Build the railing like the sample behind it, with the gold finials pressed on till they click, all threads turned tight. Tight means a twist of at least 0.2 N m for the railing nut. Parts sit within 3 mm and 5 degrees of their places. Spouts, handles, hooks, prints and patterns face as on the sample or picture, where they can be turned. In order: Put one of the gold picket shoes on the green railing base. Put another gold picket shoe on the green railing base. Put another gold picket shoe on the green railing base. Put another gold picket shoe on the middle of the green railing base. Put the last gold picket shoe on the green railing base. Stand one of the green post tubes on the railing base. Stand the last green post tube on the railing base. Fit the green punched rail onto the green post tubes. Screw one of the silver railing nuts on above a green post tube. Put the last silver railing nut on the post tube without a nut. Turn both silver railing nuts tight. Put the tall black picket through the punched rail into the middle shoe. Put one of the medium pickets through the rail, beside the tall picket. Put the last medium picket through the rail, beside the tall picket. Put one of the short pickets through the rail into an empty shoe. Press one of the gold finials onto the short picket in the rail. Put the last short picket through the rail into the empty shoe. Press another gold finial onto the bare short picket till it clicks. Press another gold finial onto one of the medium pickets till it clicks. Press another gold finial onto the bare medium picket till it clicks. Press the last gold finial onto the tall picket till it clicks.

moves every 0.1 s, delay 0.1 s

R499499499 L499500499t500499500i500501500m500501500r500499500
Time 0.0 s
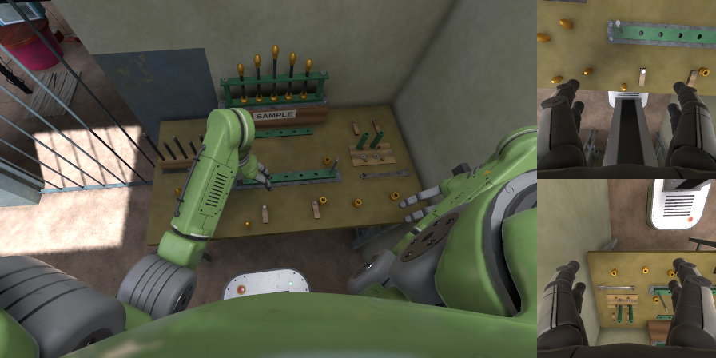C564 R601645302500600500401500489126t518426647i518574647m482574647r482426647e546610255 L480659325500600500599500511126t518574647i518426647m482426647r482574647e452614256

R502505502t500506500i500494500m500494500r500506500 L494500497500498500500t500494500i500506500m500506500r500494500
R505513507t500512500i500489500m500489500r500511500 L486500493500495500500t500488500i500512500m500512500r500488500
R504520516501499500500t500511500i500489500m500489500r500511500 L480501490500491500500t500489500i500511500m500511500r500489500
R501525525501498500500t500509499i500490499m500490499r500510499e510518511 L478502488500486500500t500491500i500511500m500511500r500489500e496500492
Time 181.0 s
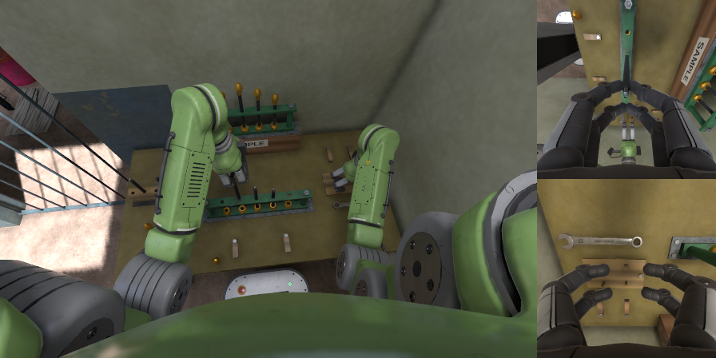C564 R567691339500600499401500486041t519472631i518529631m482528631r482472631e548640265 L479644326515599502490500599005t518510647i518489647m482495645r482505645e450612256

L500505499
L500510499
L500511499
L500509499
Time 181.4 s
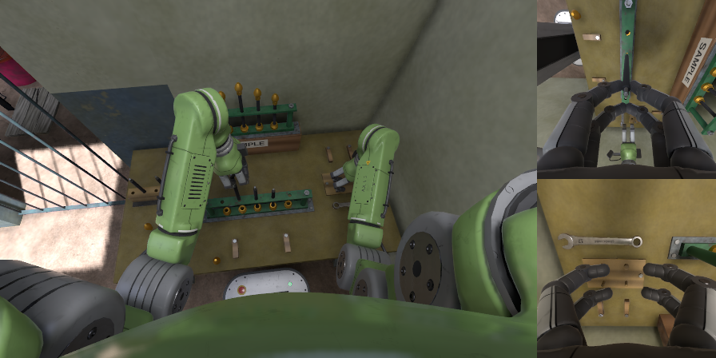C564 R567691339500600499401500486041t519472631i518529631m482528631r482472631e548640265 L479647326515599501490500599005t518510647i518489647m482495645r482505645e450614256

L500508498
L499508498e499502499
L499505499e500500499
Le500499501
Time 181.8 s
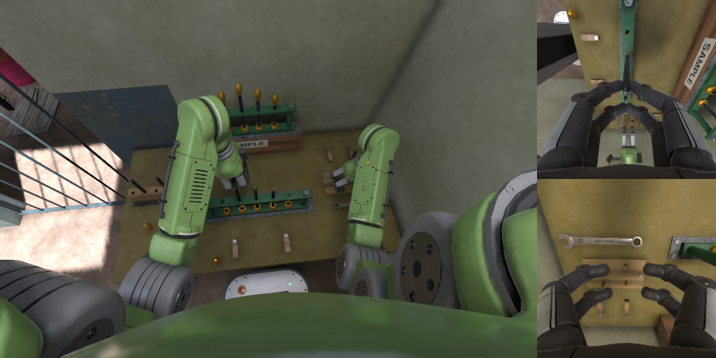C564 R567691339500600499401500486041t519472631i518529631m482528631r482472631e548640265 L479651326515599501490500599005t518510647i518489647m482495645r482505645e450617255

hold
hold
L500508499
L500518499
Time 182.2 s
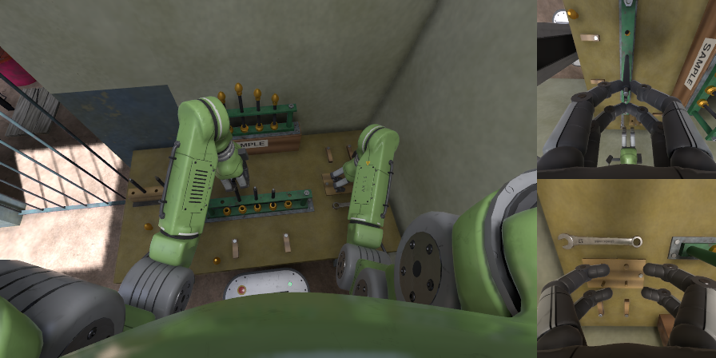C564 R567692339500600499401500486041t519472631i518529631m482528631r482472631e548640265 L479652326515599502490500599005t518510647i518489647m482495645r482505645e450617255

L500527499
L500531499
L500530499
L500525499
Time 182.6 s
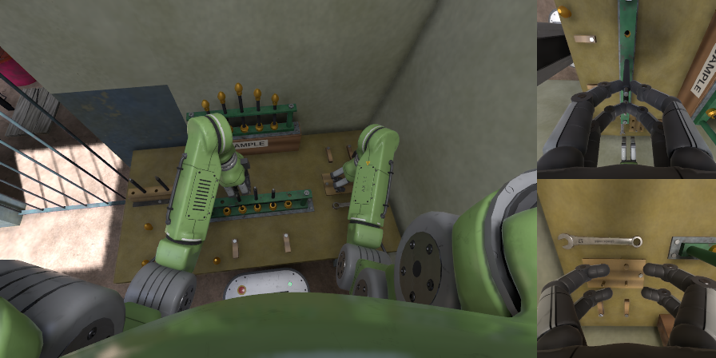C564 R567692339500600499401500486041t519472631i518529631m482528631r482472631e548640265 L479664326515599501490500599005t518510647i518489647m482495645r482505645e450623254

L500520499
L499516499
L499512499
L500511499
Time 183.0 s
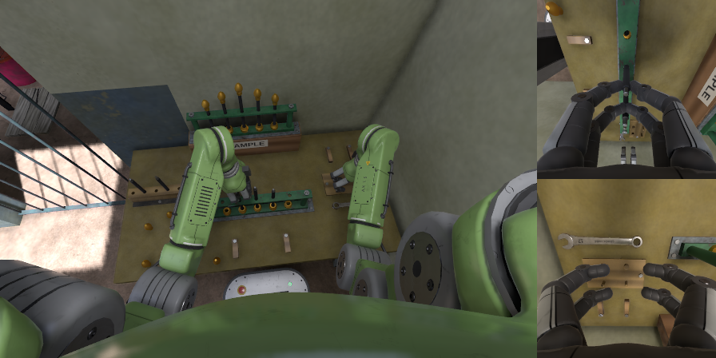C564 R567692339500600499401500486041t519472631i518529631m482528631r482472631e548640265 L479673326515599501490500599005t518510647i518489647m482495645r482505645e449627252

L500511499
L499509499
L499506499
L500503499
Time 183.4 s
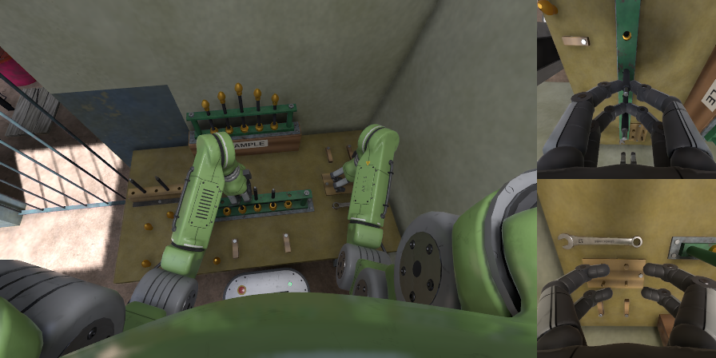C564 R567692339500600499401500486041t519472631i518529631m482528631r482472631e548640265 L479678326515599501490500599005t518510647i518489647m482495645r482505645e449629252

L500501499
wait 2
L499500499t500490496i500515494m500512495r500488495
L499501499t500499500i500501500m500501500r500499500
Lt500501500i500499500m500499500r500501500
Lt500502499i500499499m500499499r500501499
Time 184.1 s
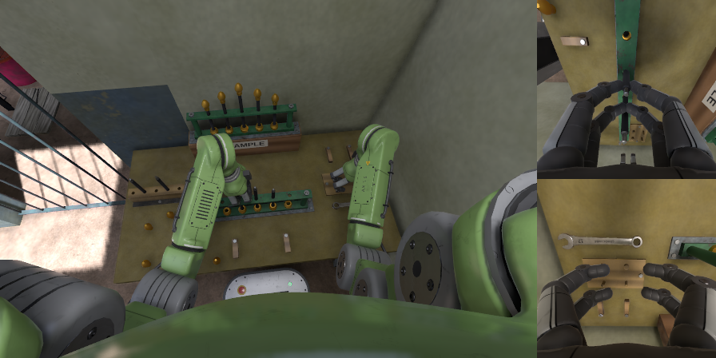C564 R567692339500600499401500486041t519472631i518529631m482528631r482472631e548640265 L479678326515599502490500599007t518511647i518487648m482494646r482506646e449630252

Lt500502499i500499499m500498499r500501499
L500499499t500502500i500498500m500498500r500502500
L500489499t500508500i500492500m500491501r500510501
L499479499m500490501r500511501
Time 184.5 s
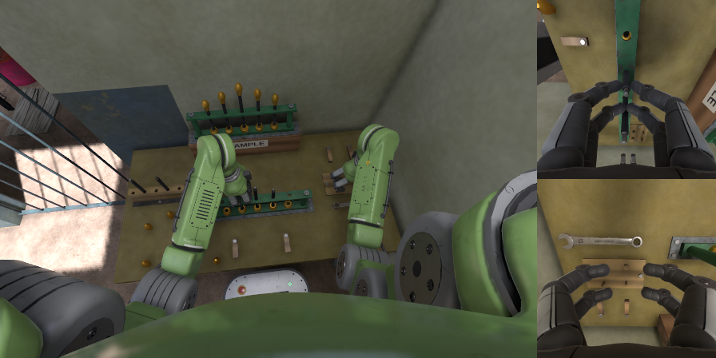C564 R567692339500600499401500486041t519472631i518529631m482528631r482472631e548640265 L479678326515599501490500599012t518513647i518485647m482491645r482508645e449630252

L496473499i500496500m500491501r500509501
L490473500
L478483505r500503500
L466496508
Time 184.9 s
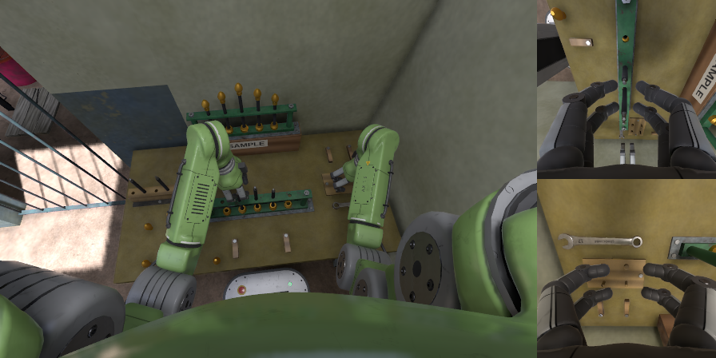C564 R567692339500600499401500486041t519472631i518529631m482528631r482472631e548640265 L475667327515599502490500599024t518520646i518480647m482481646r482519646e449626253

L457502510m500499500r500501500
L453503511500499501500
L451504511
L451505511
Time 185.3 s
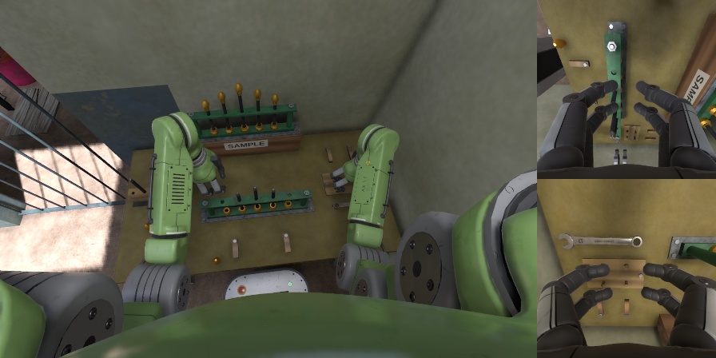C564 R567692339500600499401500486041t519472631i518529631m482528631r482472631e548640265 L457668331515599501489500599024t518520646i518480647m482480646r482520646e448624255

L451505512
L452505511
L452505511500499501500
L451504511
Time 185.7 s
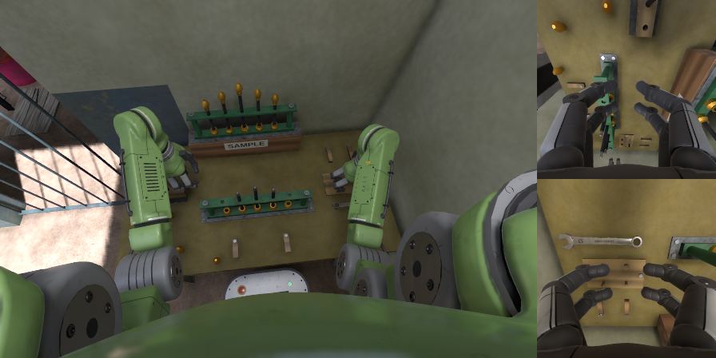C564 R567692339500600499401500486041t519472631i518529631m482528631r482472631e548640265 L435670337516599501489501599024t518520646i518480647m482480646r482520646e444623261

L452504511
L455505511
L462506509
L473508506501499501500
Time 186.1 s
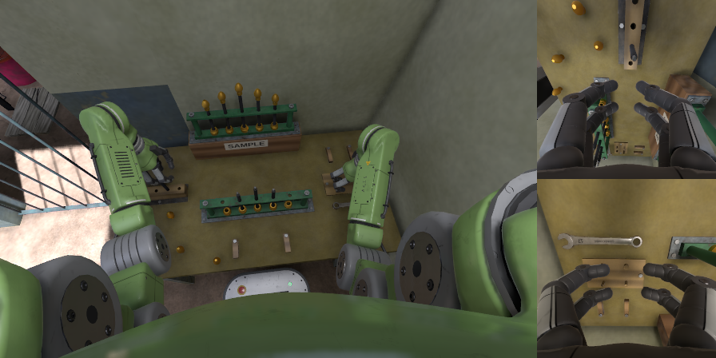C564 R567692339500600499401500486041t519472631i518529631m482528631r482472631e548640265 L415673342515599501488501599024t518520646i518480647m482480646r482520646e437621270

L486512502
L496515500
L500511499
L502505499
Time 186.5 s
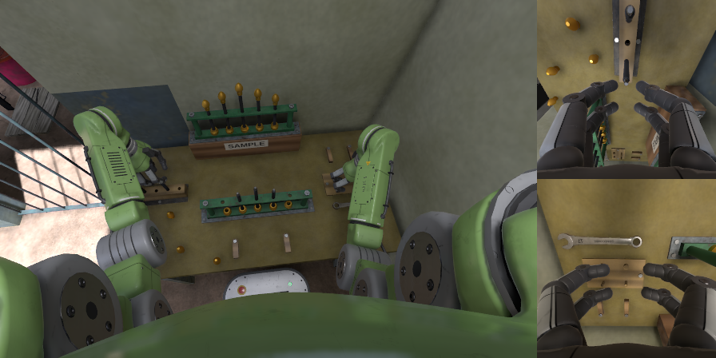C564 R567691339500600499401500486041t519472631i518529631m482528631r482472631e548640265 L409679344515599502487500599024t518520646i518480647m482480646r482520646e433622273

L501501499
hold
hold
L501508499t500495500i500506500m500505500r500495500
L501516498
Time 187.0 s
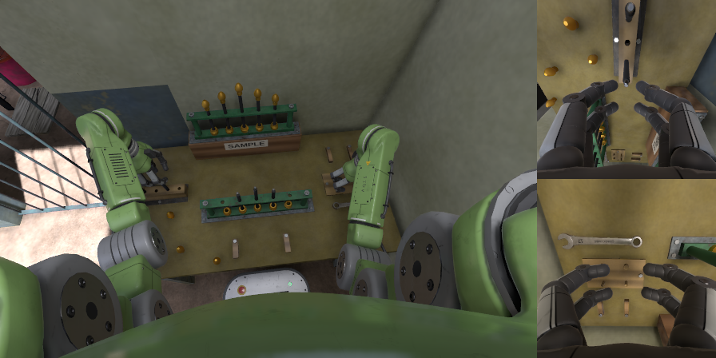C564 R567692339500600499401500486041t519472631i518529631m482528631r482472631e548640265 L410679344515599502487500599024t518520646i518480647m482480646r482520646e434623273

L501515499t500495500i500506499m500505500r500495500
L500509499t500495500i500506499m500505500r500495500
Lt500495500i500506500m500505500r500495500
L500500499t500495500m500505500r500495500
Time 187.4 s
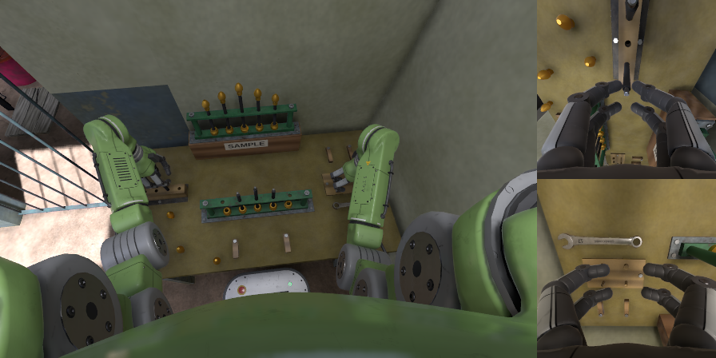C564 R567692339500600499401500486041t519472631i518529631m482528631r482472631e548640265 L410686343515599502487500599011t518514647i518487646m482486647r482514647e434625272

Lt500501500i500499500m500505500r500495500
Lm500505500r500495500
Lt500501499m500505500r500495500
Lt500495498i500506498m500504498r500496498
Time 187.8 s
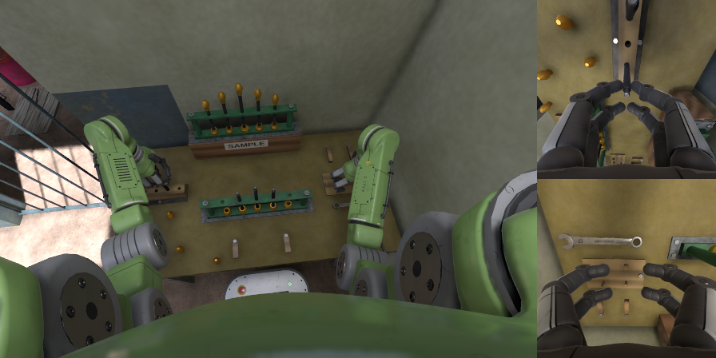C564 R567692339500600499401500486041t519472631i518529631m482528631r482472631e548640265 L410686344514599502487500599010t518513647i518487647m482492647r482508647e434625273

Lt500488495i500516493m500513493r500487493
Lt500483492i500525488m500521487r500479487
L500498499t500482491i500526486m500523486r500477486
L500495499t500483492m500522487r500478487
L500488499
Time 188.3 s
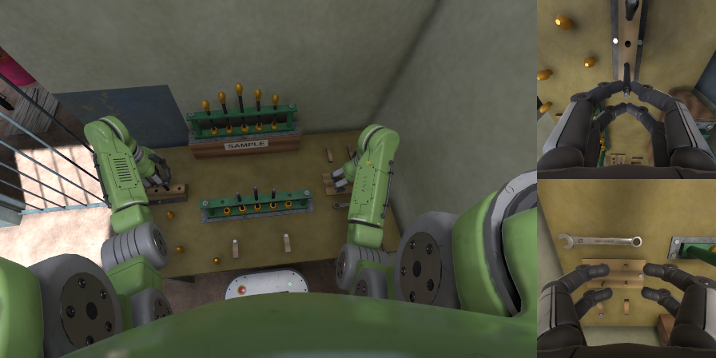C564 R567692339500600499401500486041t519472631i518529631m482528631r482472631e548640265 L410686343515599502487500599005t518511646i518490646m482495645r482505645e434625272

L500480499
Re500501501 L501469499e499486502
L501462499
L502460499
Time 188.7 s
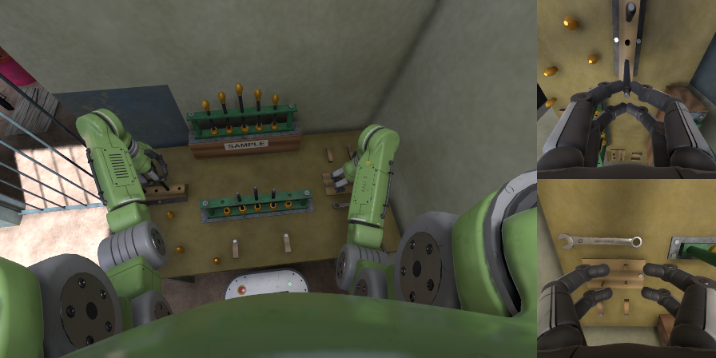C564 R567692339500600499401500486041t519472631i518529631m482528631r482472631e548640265 L410677343514599502487500599005t518511646i518490646m482495645r482505645e434621272

L505464500
L512474501
L519485502
L527490503
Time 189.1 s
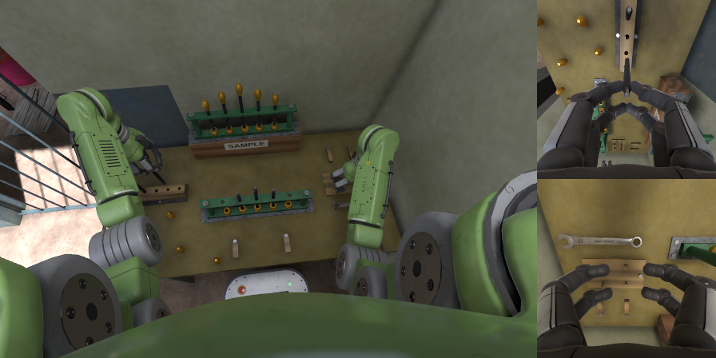C564 R567692339500600499401500486041t519472631i518529631m482528631r482472631e548640265 L412663344514599502487499599005t518511646i518490646m482495645r482505645e434616273

L534491504
L542492505500501499500
L548490506
L552490505
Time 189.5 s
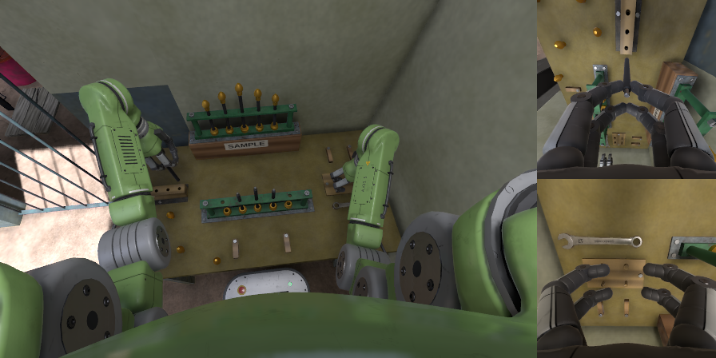C564 R567692339500600499401500486041t519472631i518529631m482528631r482472631e548640265 L427659346514599502488500599005t518511646i518490646m482495645r482505645e439615273

L553491503
L554491502
L553490500500501500500
L553490497
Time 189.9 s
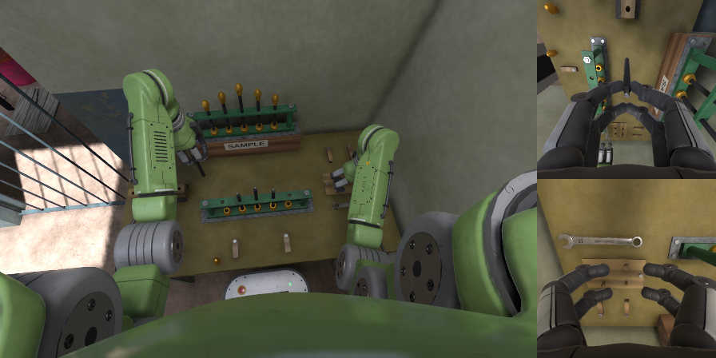C564 R567692339500600499401500486041t519472631i518529631m482528631r482472631e548640265 L450655348514599502488500599005t518511646i518490646m482495645r482505645e446616273

L552490495
L552491491
Re500501501 L552491488e515495498
Re500502501 L551491486500501499500e515492497
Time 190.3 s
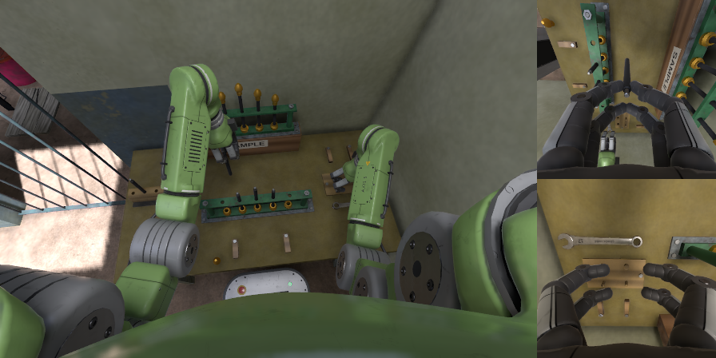C564 R567692339500600499401500486041t519472631i518529631m482528631r482472631e548640265 L474651346514599502489500599005t518511646i518490646m482495645r482505645e452615273

L550491483
L549490482
L548491482
Re500501501 L544494482e515495499
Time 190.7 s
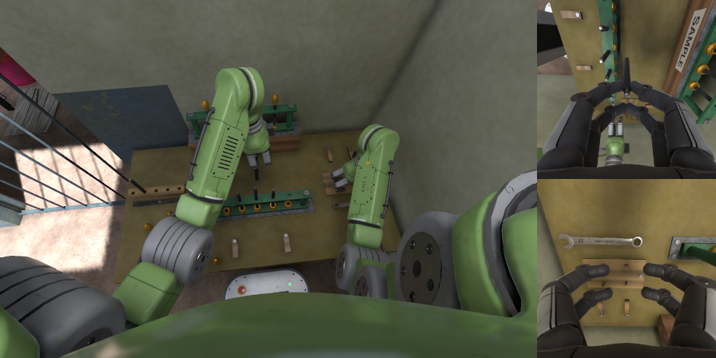C564 R567691339500600499401500486041t519472631i518529631m482528631r482472631e548641265 L496647339514599502490500599005t518511646i518490646m482495645r482505645e459613272

L540498483e513497498
L532507485
L525514488
L518511491
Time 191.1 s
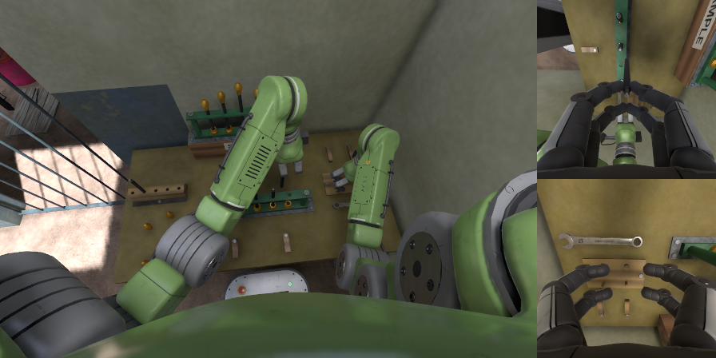C564 R567691339500600499401500486041t519472631i518529631m482528631r482472631e548641265 L514647332514599502490500599005t518511646i518490646m482495645r482505645e465612271

L511506494
L504502496
L501499498
L499499499
